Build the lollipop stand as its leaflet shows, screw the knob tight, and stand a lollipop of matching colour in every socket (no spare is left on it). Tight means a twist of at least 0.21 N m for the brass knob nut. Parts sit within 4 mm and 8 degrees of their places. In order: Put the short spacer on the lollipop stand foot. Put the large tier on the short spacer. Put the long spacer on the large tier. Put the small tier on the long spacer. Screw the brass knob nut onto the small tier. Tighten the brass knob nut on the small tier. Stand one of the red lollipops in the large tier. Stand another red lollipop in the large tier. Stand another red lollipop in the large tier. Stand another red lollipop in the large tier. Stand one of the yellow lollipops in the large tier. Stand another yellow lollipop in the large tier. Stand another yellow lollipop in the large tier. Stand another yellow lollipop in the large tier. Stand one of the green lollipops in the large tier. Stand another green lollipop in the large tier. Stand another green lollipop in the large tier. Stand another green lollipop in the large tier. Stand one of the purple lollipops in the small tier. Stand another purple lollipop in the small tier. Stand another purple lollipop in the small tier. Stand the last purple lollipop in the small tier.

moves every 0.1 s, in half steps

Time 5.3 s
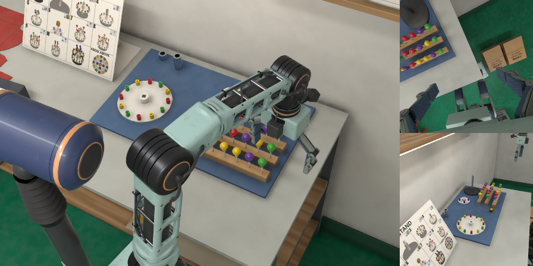C551 R535778452500600500578500437138e473695392

hold
B500501501
B499505502
B499510504
B498516506
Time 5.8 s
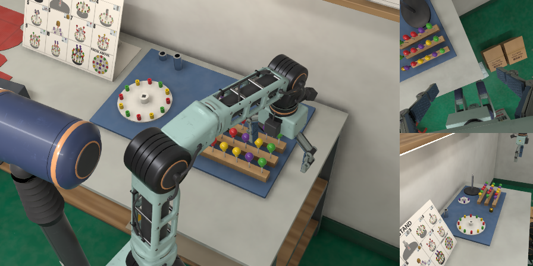C551 R534778453500600500578500438138e471695393

B498520508
B497524510
B497528511
B496531513
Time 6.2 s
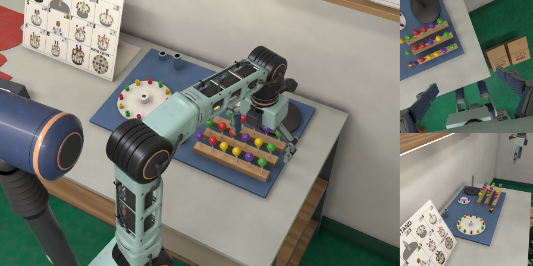C551 R524778460500600500580500440138e462695399

B496533514
B495535514
B495536514
B495536515
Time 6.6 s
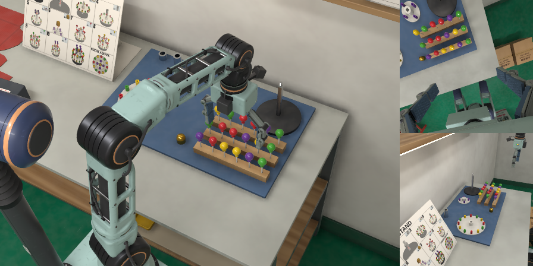C551 R507778471500600500582500443138e448695407

B496536515
B496534514
B496532513
B496530512
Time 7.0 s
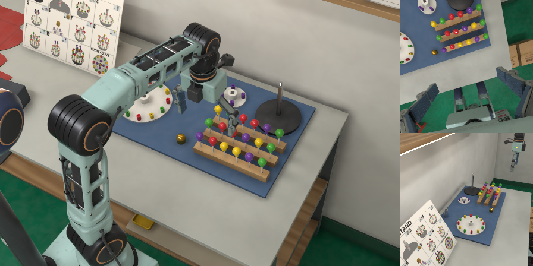C551 R488778482500600500585500447138e433695415

B497526511
B497522509
B498518508
B498514506
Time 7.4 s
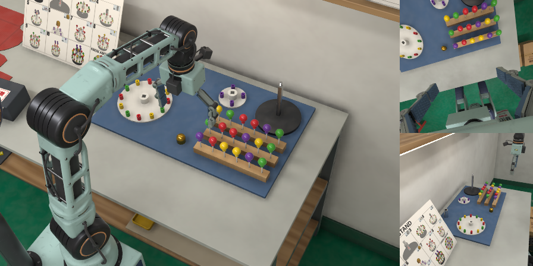C551 R477778488500600500586500450138e423695419

B499509504
hold
B508500500
B523497500
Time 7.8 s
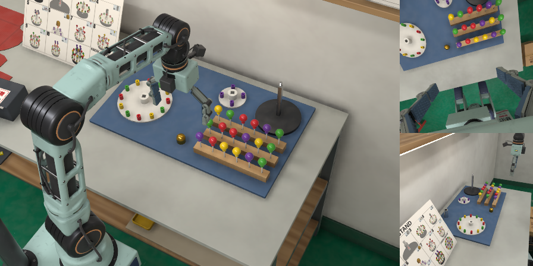C551 R473777490501600500587500451138e422695421

B538496500
B546496500
B547496500
B539497500
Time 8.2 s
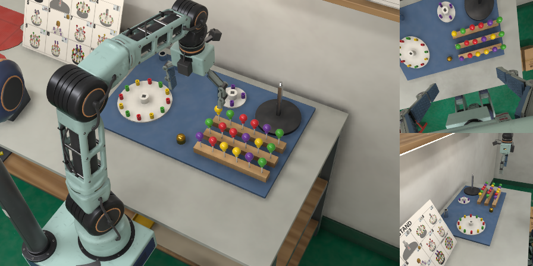C551 R484778506500600500587500450138e432695436

B525498500
hold
hold
hold
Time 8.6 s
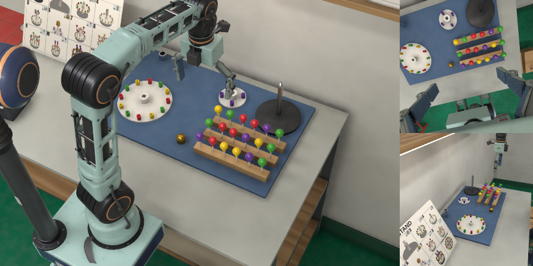C551 R488778511500600500587500451138e436695442

hold
hold
hold
R488510529502502499460
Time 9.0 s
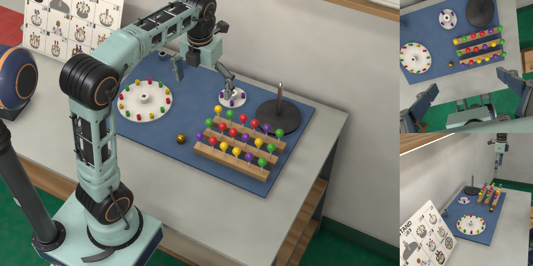C551 R488778511500600500587500451138e436695441

R477520560503504497460
R469526579504504494460
R465528587507506496460
R464530589509506495460
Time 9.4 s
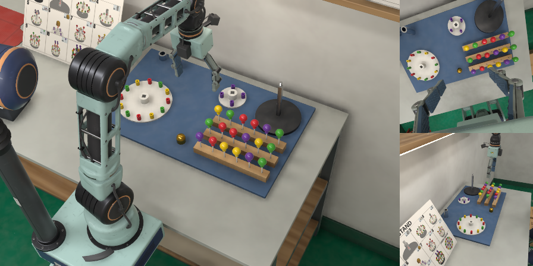C551 R483782524503600502585499448109e440697448

R465530593509506495460
R464530591507506496460
R464530591509506495472
R463530594509504495500
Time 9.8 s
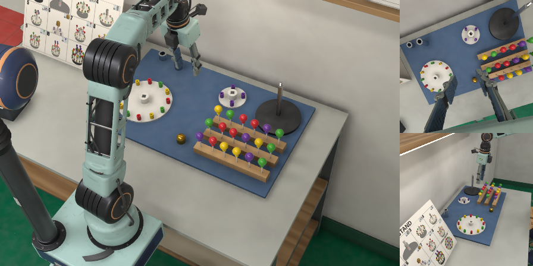C551 R474789547507599508582499443045e444701460

R464530591509504495500
R465530593509506495500
R464530591509506495500
R465530593508506493500
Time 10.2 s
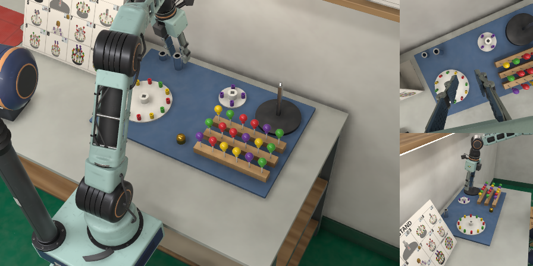C551 R467796567511599513580499440045e445707475

R466530591508506493500
R464530591509506495500
R466530591509506495500
R467530593509504495500
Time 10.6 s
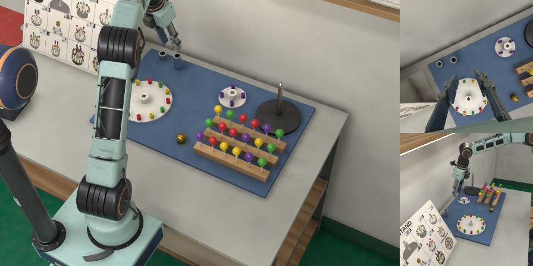C551 R459802588516597517577498436045e442718491

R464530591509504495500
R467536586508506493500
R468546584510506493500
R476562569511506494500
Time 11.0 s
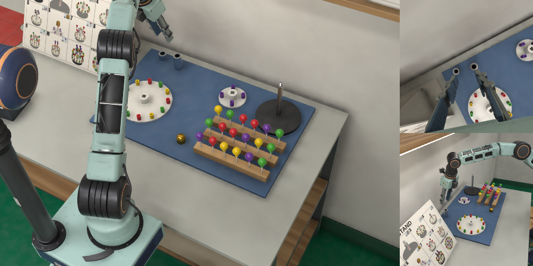C551 R451811607521596521574499433045e436734506

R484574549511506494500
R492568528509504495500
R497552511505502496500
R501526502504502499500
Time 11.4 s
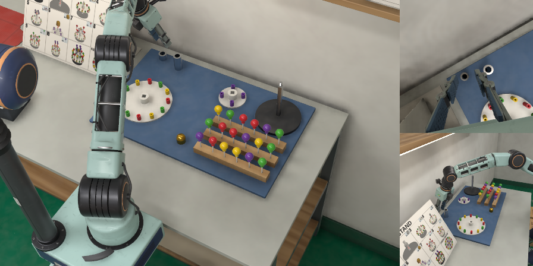C551 R449824614525594525571500430045e432743511

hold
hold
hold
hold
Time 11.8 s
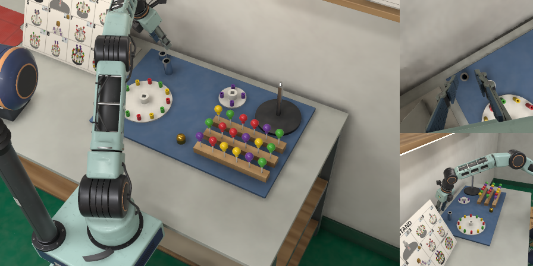C551 R449826614525593526571500430045e432742511

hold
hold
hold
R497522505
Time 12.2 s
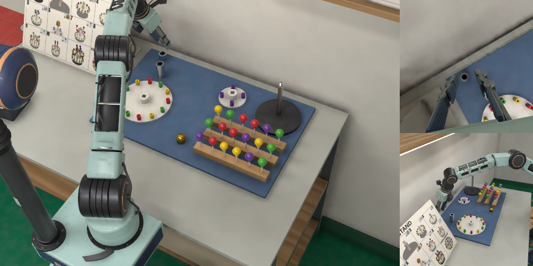C551 R449826614525593526571500430045e432742511

R495546510
R492562513
R492564513
R494554508
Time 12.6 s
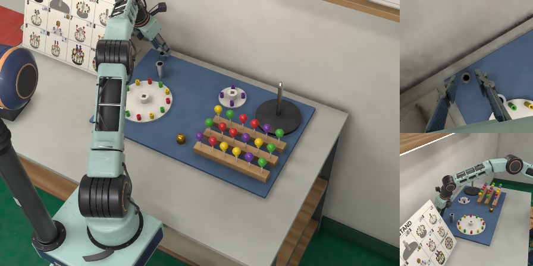C551 R448836617525594525571500429045e431750515

R499540503
R500518500
hold
hold
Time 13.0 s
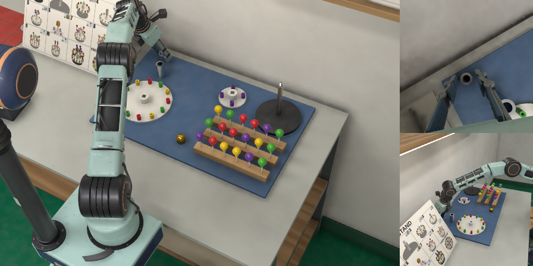C551 R447843617525593526571500430045e431753516

R499500498500500500477
hold
hold
hold
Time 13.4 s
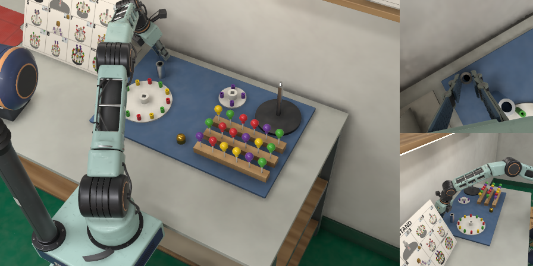C551 R447843617525593526571500430027e431752516

hold
hold
R500494500500500500494
R502468499500502500500
R509440495500504500500
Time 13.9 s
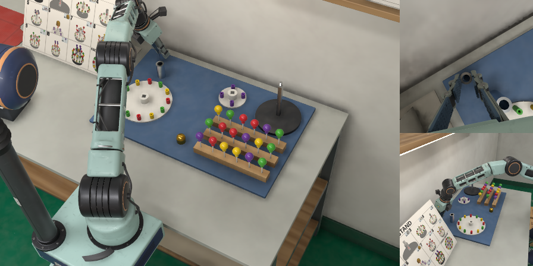C551 R448838617525593525570500429026e431751515

R533428479500508500500e520452479
R561438460500512500500e534438468
R578450450500512500500
R579460445498512501500
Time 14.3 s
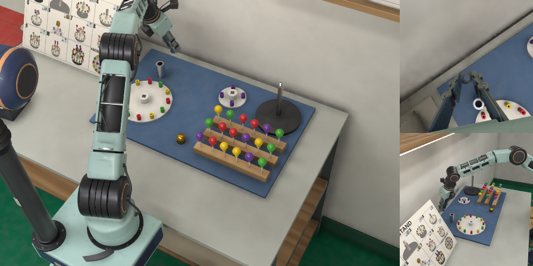C551 R461826608527593524565501424026e437738508

R583464444498512501500
R583466444498510501500
R583466444498510501500
R583464444497512499500
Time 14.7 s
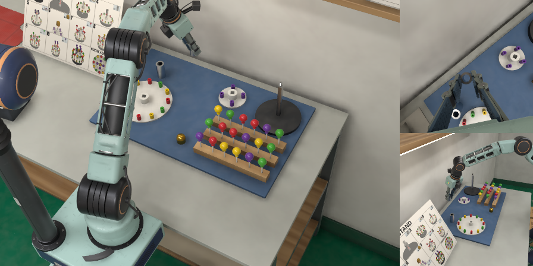C551 R477819597528593522559501419026e444728499

R583464444499512498500
R583464444500512500500
R585464445498512501500
R585464443498512501500
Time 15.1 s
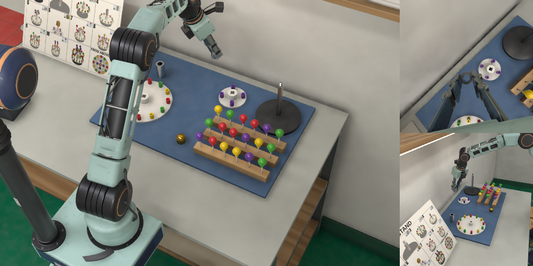C551 R495811584530593519552500414026e450721491

R583466444500512500500
R581464445500510500500
R583464444497510499500
R583466446497512499500
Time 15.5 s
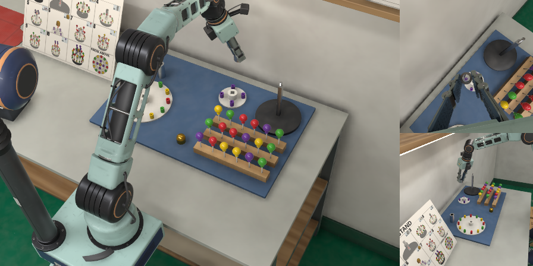C551 R513803572532593516544500410026e455717484

R583466446500512500500
R583466444500512500500
R585464443500512500500
R581466445499512498500
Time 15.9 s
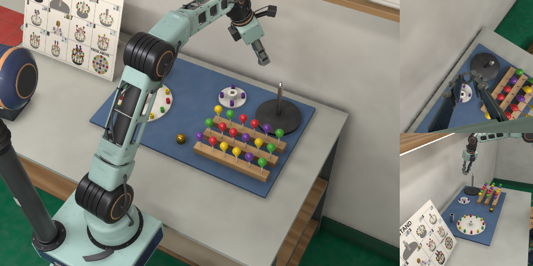C551 R534795558533594512535500406026e461715479

R583472444499512498500
R578482448500512500500e534506483
R552510466500510500500e528508489
R526532483499508498500e513508500
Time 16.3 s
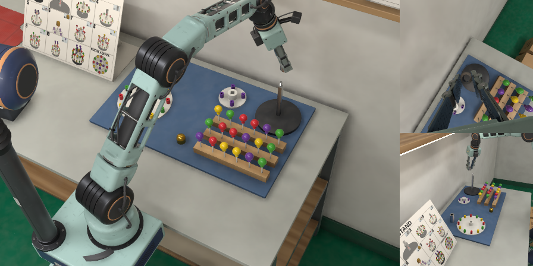C551 R548794548534594510527500404026e467717475

R505526496
R500508500
hold
hold
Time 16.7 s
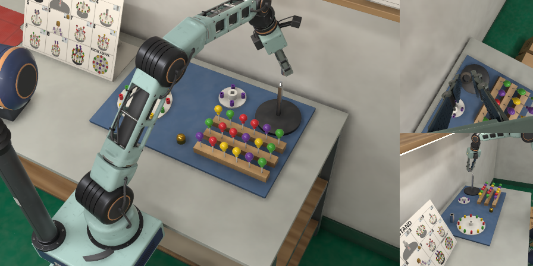C551 R548796548535593509526500404026e467717476

R491504486
R483508472
R483512472
R485518480
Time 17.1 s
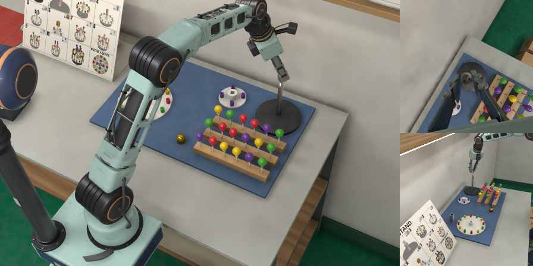C551 R545798544535593510527500404026e465714473

R493526490
R497528497
R500532500
R500532500
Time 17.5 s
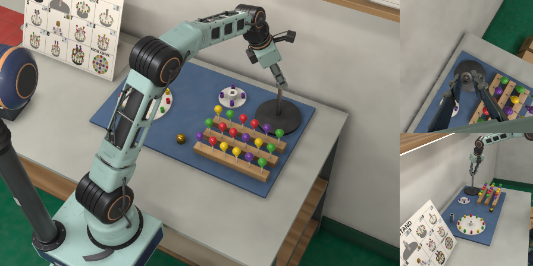C551 R544804542535593509526500404026e465714473

R500540500
R500554500
R500564500
R499570498
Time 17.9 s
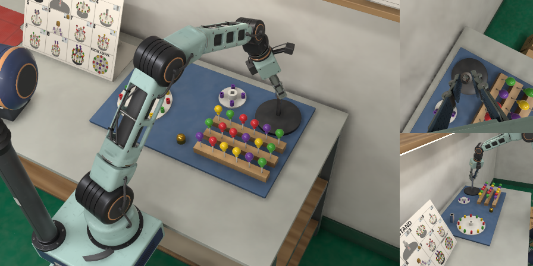C551 R544817542535593509526500404026e467716476

R500574500
R498572501
R497568499
R497562499
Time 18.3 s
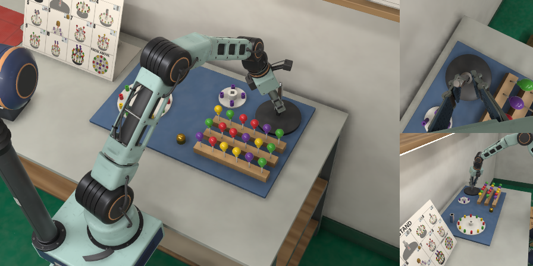C551 R544831542535593509526500404026e469721480

R498546501
R498530501
R499514498
hold
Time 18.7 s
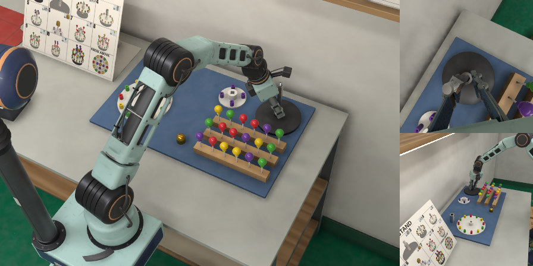C551 R544839542535593510526500404026e471724483

hold
R499500498500500500518
hold
R500500500
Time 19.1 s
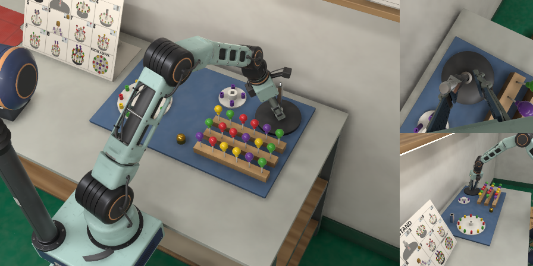C551 R544839542535593510526500404044e471724483

hold
hold
hold
R501480502
R501448502
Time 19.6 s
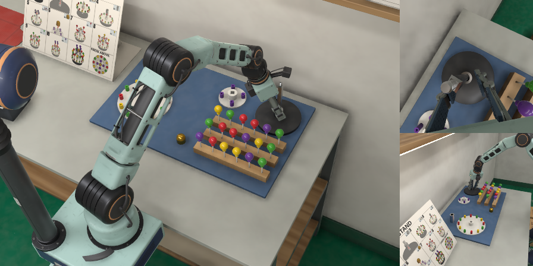C551 R544837542535593510526500404045e470723482

R500420500500498500500
R500402500501494502500
R500394500499494503500
R500392500498494501500
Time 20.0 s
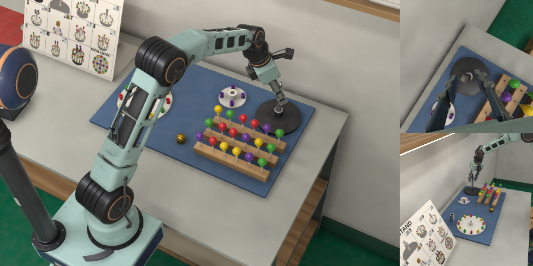C551 R544820542534593511529501404045e467716475

R485402505500492500506
R461422508500492500500
R435454514500492500500
R410492521500492500500
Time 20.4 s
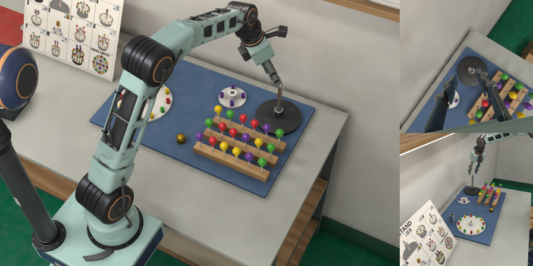C551 R536800544534593513535501406051e460710470

R400516522498492501500
R396522523498494501500e464484493
R394522524500494500500
R396520523500492500500
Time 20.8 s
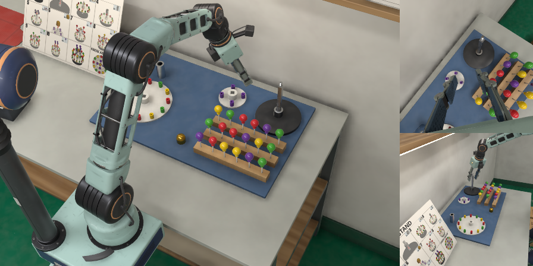C551 R513804549533593515540500408051e451706468

R395522521499492503500
R396522523499494503500
R398522522501494502500
R395522521500492500500
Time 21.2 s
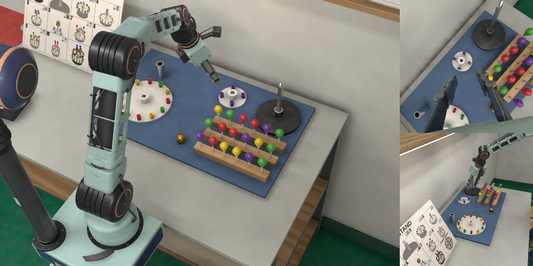C551 R490809554532593516545500411051e443704469

R395520521500494500500
R398520522501494502500
R398522522499492503500
R398520522500492500500
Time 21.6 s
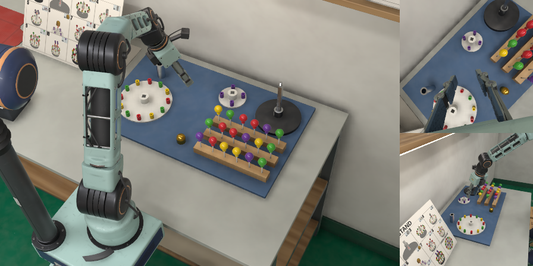C551 R470813559531593518549500413051e436704472

R396520523500494500500
R395522521500492500500
R400526522501492502500
R406532520501492502500
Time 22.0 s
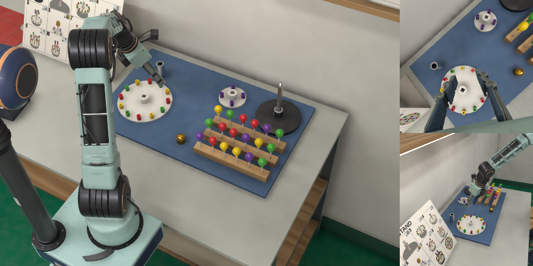C551 R444818564530593520555500416051e429707477

R427540515500494500500
R459546509500496500500
R484538503501496502500
hold
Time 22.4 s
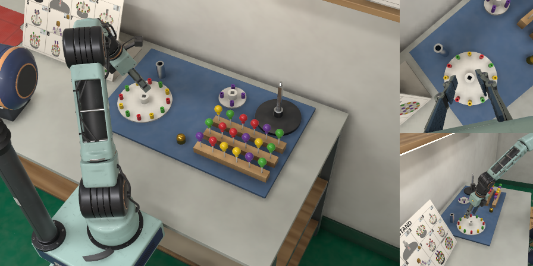C551 R433827567530593521558500418051e425710483

hold
R502500499
hold
hold
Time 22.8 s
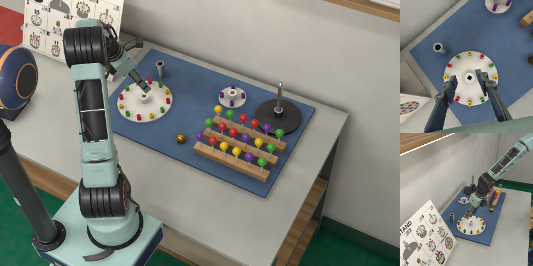C551 R434828567529593521558500419051e425710483

R499522496e505508509
R498546492
R498554494
R499550496500498500500
